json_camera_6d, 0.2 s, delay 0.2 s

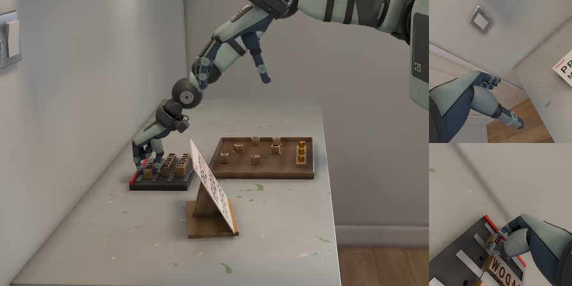R -154 61 1649, 2 96 29, -100 0 7, 8, tips 14 24 104, 13 51 106, 6 38 52, -9 36 46. L 31 -100 1112, 4 96 28, 100 -6 8, 81, tips 13 10 103, 18 -89 104, 3 -89 105, -11 -90 102. Base. Camera 540, -4 -96 -28
{"right": {"position": [-0.154, 0.061, 1.649], "rotation": [-0.064, 0.296, -0.953, -0.998, 0.004, 0.068], "gripper": 0.008, "thumb": [0.014, 0.024, 0.104], "index": [0.013, 0.051, 0.106], "middle": [0.006, 0.038, 0.052], "ring": [-0.009, 0.036, 0.046]}, "left": {"position": [0.031, -0.100, 1.112], "rotation": [-0.090, -0.271, 0.958, 0.995, -0.062, 0.076], "gripper": 0.081, "thumb": [0.013, 0.010, 0.103], "index": [0.018, -0.089, 0.104], "middle": [0.003, -0.089, 0.105], "ring": [-0.011, -0.090, 0.102]}, "base": [0.000, 0.000, 0.000]}

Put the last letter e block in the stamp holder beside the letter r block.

{"right": {"position": [-0.154, 0.062, 1.649], "rotation": [-0.064, 0.296, -0.953, -0.998, 0.005, 0.068], "gripper": 0.010, "thumb": [0.014, 0.022, 0.104], "index": [0.013, 0.052, 0.106], "middle": [0.006, 0.038, 0.052], "ring": [-0.009, 0.036, 0.046]}, "left": {"position": [0.031, -0.100, 1.112], "rotation": [-0.090, -0.271, 0.958, 0.995, -0.062, 0.076], "gripper": 0.081, "thumb": [0.013, 0.010, 0.103], "index": [0.018, -0.089, 0.104], "middle": [0.003, -0.089, 0.105], "ring": [-0.011, -0.090, 0.102]}, "base": [0.000, 0.000, 0.000]}
